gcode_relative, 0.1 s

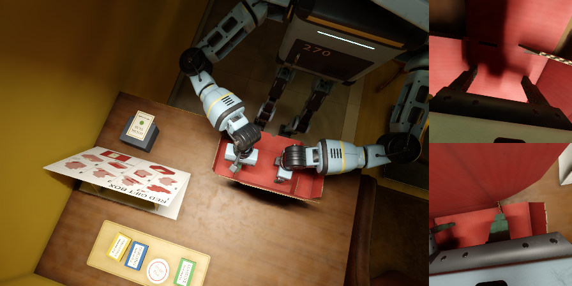R 539 -169 90, 31 4 -95, 14 -99 0, 0. L 464 1 15, 0 -1 -100, 100 5 0, 96. Base. Camera 753 -183 1074, -27 -10 -96, -35 94 0

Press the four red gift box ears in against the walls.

T1 G91 G1 X-2.5 Y-0.7 Z-0.5
T2 G91 G1 X0.0 Y0.0 Z0.0 A0.0 B0.0 C0.0 S95.9
